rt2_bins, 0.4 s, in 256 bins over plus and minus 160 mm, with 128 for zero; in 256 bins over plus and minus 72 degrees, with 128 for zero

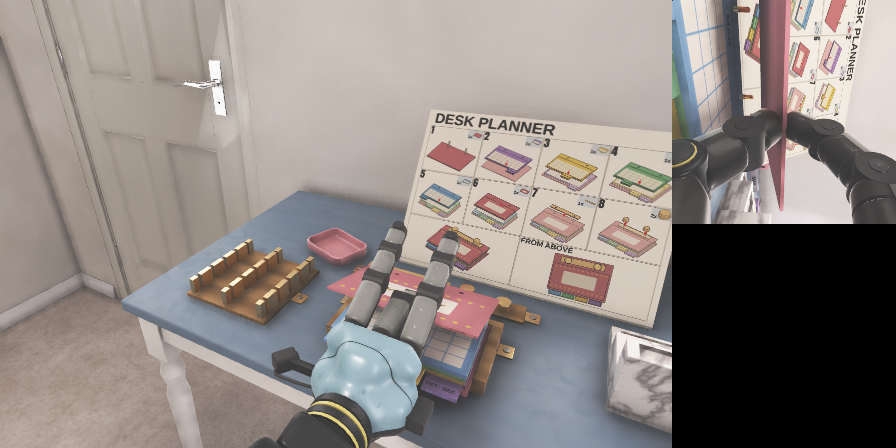R 663 -330 113, 98 18 -8, 8 0 100, 0, tips 0 -12 174, 30 103 173, 0 7 177, -30 107 171. Base. Camera 293 -522 450, 68 57 -46, 63 -77 -2

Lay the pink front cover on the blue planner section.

0 128 128 126 128 128 128 255 128 128 128 128 128 128 128 128 128 128 128 128 128 128 128
